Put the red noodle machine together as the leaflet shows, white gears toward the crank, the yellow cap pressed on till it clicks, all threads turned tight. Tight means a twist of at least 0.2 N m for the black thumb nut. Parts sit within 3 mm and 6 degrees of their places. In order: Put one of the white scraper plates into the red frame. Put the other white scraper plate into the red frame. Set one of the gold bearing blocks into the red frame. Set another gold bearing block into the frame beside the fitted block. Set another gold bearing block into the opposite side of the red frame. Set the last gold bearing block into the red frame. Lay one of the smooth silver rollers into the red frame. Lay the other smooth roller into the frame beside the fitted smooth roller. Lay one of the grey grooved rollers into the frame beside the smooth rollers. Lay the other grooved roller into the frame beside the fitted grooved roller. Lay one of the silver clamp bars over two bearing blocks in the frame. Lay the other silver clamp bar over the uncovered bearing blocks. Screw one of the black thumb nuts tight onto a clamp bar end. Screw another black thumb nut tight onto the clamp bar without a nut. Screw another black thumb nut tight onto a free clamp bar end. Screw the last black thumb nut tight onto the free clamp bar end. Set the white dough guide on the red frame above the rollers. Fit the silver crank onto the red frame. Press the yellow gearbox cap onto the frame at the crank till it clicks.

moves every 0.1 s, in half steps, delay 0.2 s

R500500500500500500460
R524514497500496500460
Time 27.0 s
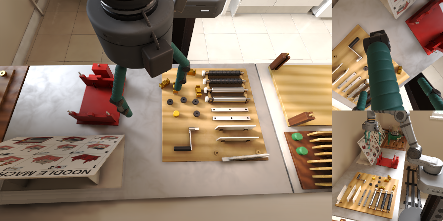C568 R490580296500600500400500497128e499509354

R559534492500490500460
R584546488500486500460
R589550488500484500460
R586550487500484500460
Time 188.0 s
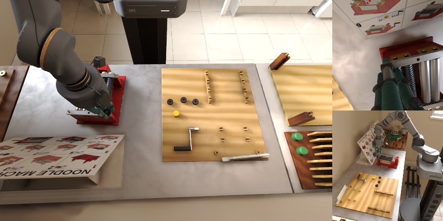C568 R450628301500600500407500463024e448519347

R500498500498608501500
R500498500498608501500
R500498500499608498500
R499498498499608498500
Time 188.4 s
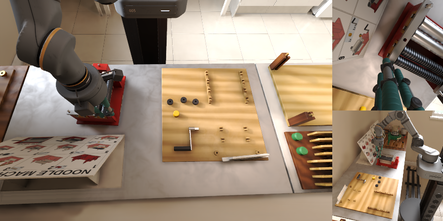C568 R450628301500600500409500542024e449518347

R499498498500608500500e498500501
R500498500500606500500
R500498500499608498500
R500498500500608500500
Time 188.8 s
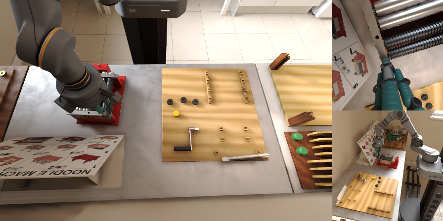C568 R450628301500600500469500595024e450517346

R499498498500608500500
R499498498500608500500
R500498500500608500500
R500498500500608500500
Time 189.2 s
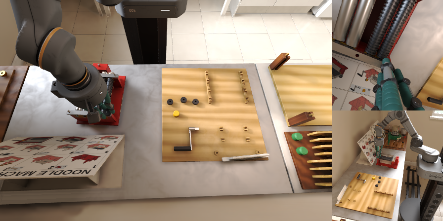C568 R449628301500600499549500587024e451517346

R500498500500608500500
R499498498500600500500
R499498498500562500500
hold
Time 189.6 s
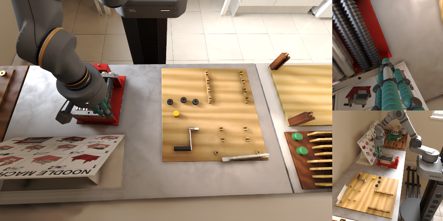C568 R449628301500600499597500524024e453516345

hold
hold
R500498500500500500510
R500498500500494500509
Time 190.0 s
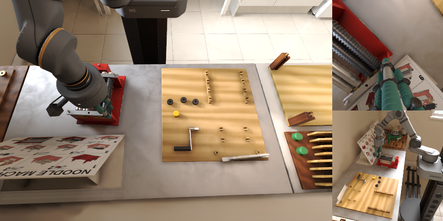C568 R449628301500600499600500496024e453516345

R500498500500458500500
R500500500500418500500
R498500501500400500500
R500500500500398500500
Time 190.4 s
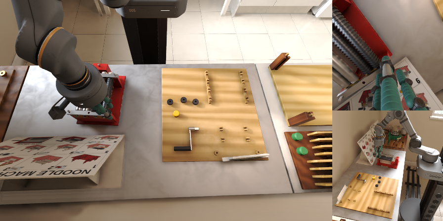C568 R449628301500600499598500518033e453515345

R500500500500398500500
R501500502500398500500
R501500502500400500500e488506507
R500500500500400500500
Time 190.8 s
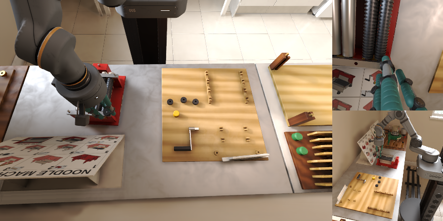C568 R449628301500600499557501582033e452516346

R497500499500398500500
R500500500500398500500
R502500499500400500500
R500500500500400500500
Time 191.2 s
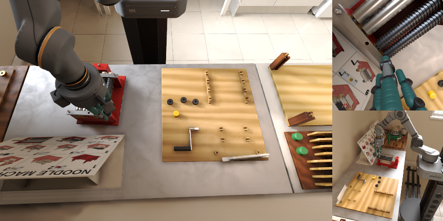C568 R449628301500600499484501599033e450517347

R500502500500398500500
R500502500500398500500
R500500500500398500500
R500498500500398500500
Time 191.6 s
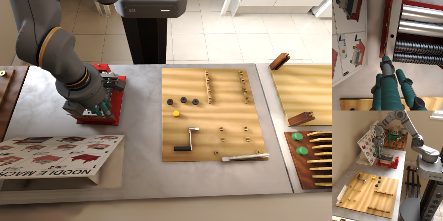C568 R449628301500600499420500560033e449518347

R500500500500400500500
R500500500501400502500
R500500500501398502500
R500500500500404500485
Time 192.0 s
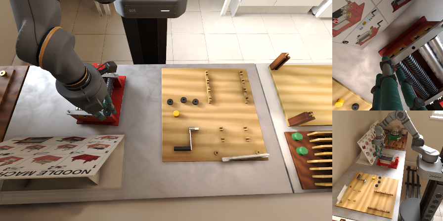C568 R449628301500600499401500487033e448518348

R498500501500442500500
hold
hold
R499500498500508500500
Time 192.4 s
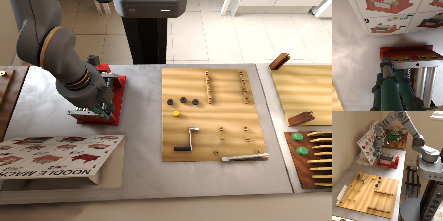C568 R449628301500600500422500437026e448519348

R499500498500546500500
R500500500500586500492
R500500500500604500500
R500500500500606500500e497502502
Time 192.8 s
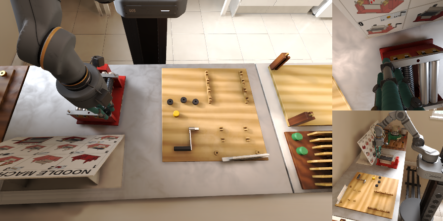C568 R450628301500600500410500457024e448519348

R500500500499606498500
R500500500499606498500
R500500500500606500500
R500500500500606500500
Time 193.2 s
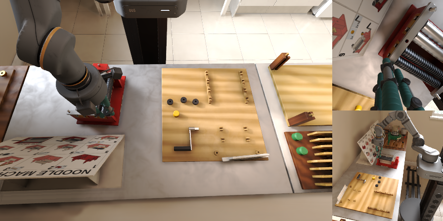C568 R450628301500600500407501536024e448519348

R500500500500606500500
R500500500500606500500
R500500500500608500500
R500500500500606500500
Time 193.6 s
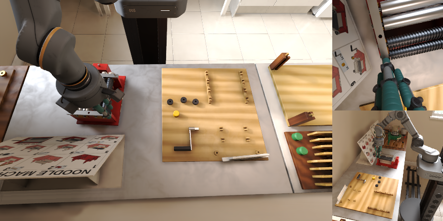C568 R450628301500600500461500592024e449518347

R500500500500606500500
R499500498500608500500
R499500498500608500500
R499500498498602501500
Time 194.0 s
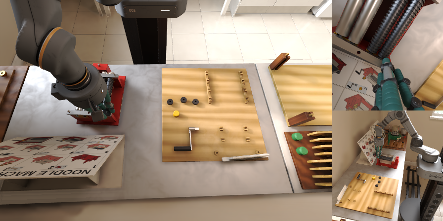C568 R449628301500600500539500592025e450517346

R499500498498566501500
R499500498500526500500
hold
hold
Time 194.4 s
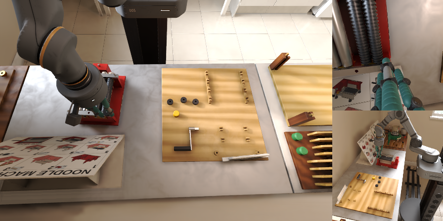C568 R450628301500600499583501556025e452516346

R500500500500516500500
R500500500500530500500
R500500500500524500500
hold
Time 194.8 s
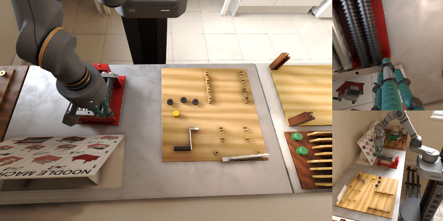C568 R450628301500600499588500548025e452516345

hold
hold
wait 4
R499500498500516500500
R499500498500530500500
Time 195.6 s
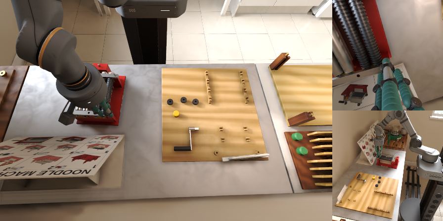C568 R449628301500600499591500542024e452516345

R499502498500524500500
hold
hold
R499500498498536501500
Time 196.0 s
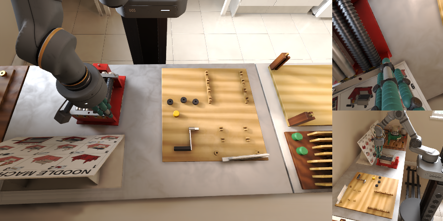C568 R450628301500600500596500529024e453516345

R499500498498564501500
R499500498500550500500
hold
hold
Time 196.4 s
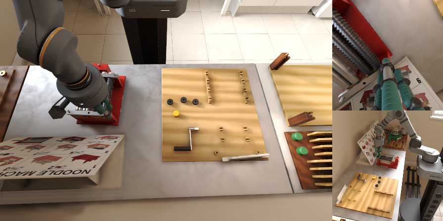C568 R450628301499600499600501504025e453516345

R499500498500504500510
R499500498500498500508
R499502498500468500500
R500502500500436500500
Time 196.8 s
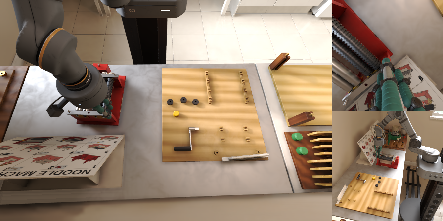C568 R449628301500600500600500499027e453516345

R501500502500422500500
R501498502500418500500e488502507
R500500500500418500500
R498500501500424500485
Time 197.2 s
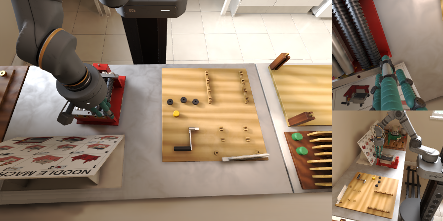C568 R450628301500600500589501545034e453516345

R500500500499454498500
hold
hold
R500500500500506500500
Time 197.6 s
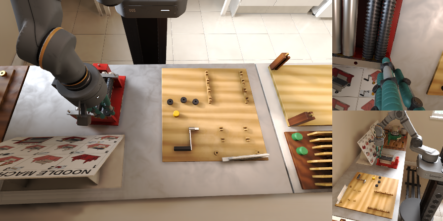C568 R449628301500600499562501579025e451516346

R500500500500538500491
R499500498500566500500
R499500498500548500500
R499500498500518500500
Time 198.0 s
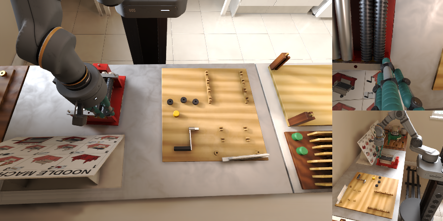C568 R450628301500600499575500566025e451516346

hold
hold
R499500498500502500510
R499500498500502500509
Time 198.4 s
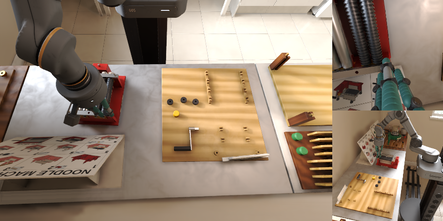C568 R449628301500600499584500554025e451516346

hold
hold
R501490502500498500500
R504470502500496500500
